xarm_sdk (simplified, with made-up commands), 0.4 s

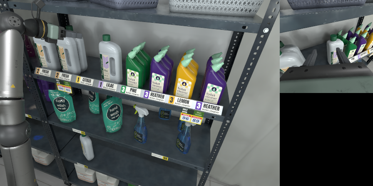R 477 -35 1043, 87 -38 -30, -39 -92 2, 62. Base. Camera -148 -537 1240, 80 25 -54, 32 -95 3
arm.set_servo_cartesian([477.0, -35.2, 1043.4, 175.7, -72.5, -19.1])
arm.set_gripper_position(477)
base.move(0.0, 0.0, 0.0)

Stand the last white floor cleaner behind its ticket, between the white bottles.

arm.set_servo_cartesian([468.6, -31.4, 1042.5, 175.1, -71.2, -16.0])
base.move(0.0, -0.2, 0.0)
